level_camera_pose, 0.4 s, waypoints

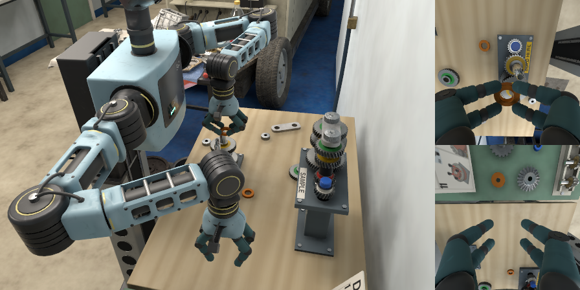R -13 662 505, 0 100 1, -97 0 24, 43, tips 19 -30 131, 19 29 131, -19 30 131, -19 -30 131. L -7 654 928, 0 100 0, -97 0 23, 13, tips 19 14 108, 19 -16 108, -19 -16 108, -19 14 108. Base. Camera 828, -3 60 80, 100 5 0
R497666376500600501403500524043t500500500i500500500m500500500r500500500 L498663482500600500403500523013t500500500i500500500m500500500r500500500 B500500500

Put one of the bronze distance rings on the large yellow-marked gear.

R496665378500600500403500524043 L498663484501600499403501523000t500496497i500508495m500507496r500493495 B482547500
